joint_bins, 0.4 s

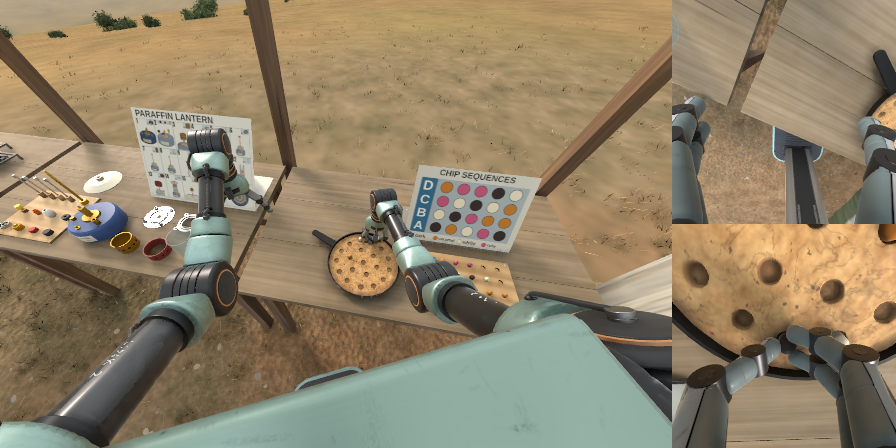R joints 31 5 55 4 -86 -69, 575 -280 41, 0 0 -100, 41 91 0, 5, tips 0 -11 145, 12 10 146, -12 11 146. L joints 48 -10 65 -8 -114 95, 628 151 267, 0 0 -100, 0 -100 0, 126, tips 0 75 145, 12 -74 147, -12 -74 147. Torso joints 859. Base. Camera 128 -18 793, 59 -14 -79, -23 -97 0

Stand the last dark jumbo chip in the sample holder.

123 131 148 131 113 128 0 128 128 128 128 128 128 128 128 128 128 128 128 128 128 128 255 128 128 128 128 128 128 128 128 128 128 128 128 128
